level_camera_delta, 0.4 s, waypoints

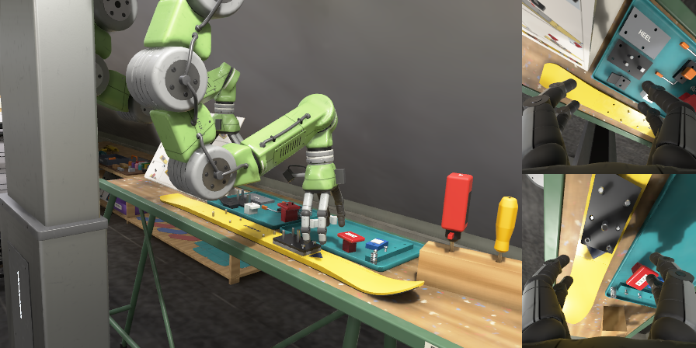R 155 321 977, 12 99 -6, 45 0 90, 116, tips 18 -65 147, 18 67 147, -18 67 147, -18 -67 147. L -107 253 1390, 0 100 0, 94 0 -33, 94, tips 18 55 147, 18 -55 147, -18 -55 147, -18 55 147. Base. Camera 1249, 1 20 98, 100 -4 0

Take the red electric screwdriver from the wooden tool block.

R548436478501503503475t500510500i500484500m500481500r500518500 L500500500500500500501t500500500i500499500m500499500r500500500 B500500500
